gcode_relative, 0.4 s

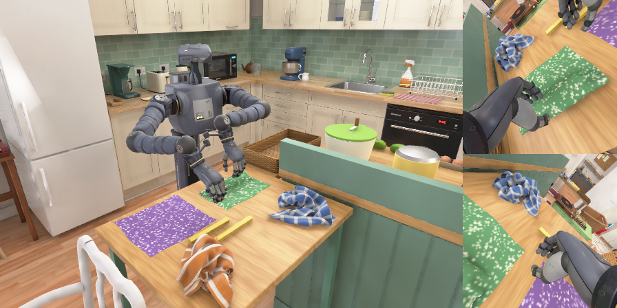R 687 -306 69, -2 5 -100, 93 36 0, 27, tips 16 28 123, 21 70 125, 4 72 125, -13 73 121, -27 75 109. L 545 -131 59, -18 -4 -98, -98 -10 18, 40, tips 15 -22 124, 21 -75 125, 4 -77 125, -13 -74 122, -28 -76 109. Base. Camera 1550 -850 679, -74 54 -40, 59 81 -2

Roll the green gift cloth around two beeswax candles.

T1 G91 G1 X-7.5 Y44.3 Z-8.2 A0.1 B-0.5 C-0.6 S35.7
T1 M100 (index) 0.0 0.4 -0.9
T2 G91 G1 X29.4 Y33.6 Z0.5 A-0.5 B-4.5 C-3.1 S20.4
T2 M100 (thumb) 1.7 -21.6 -3.6
T2 M100 (index) 0.0 8.3 -1.0
T2 M100 (middle) -0.3 5.0 -1.0
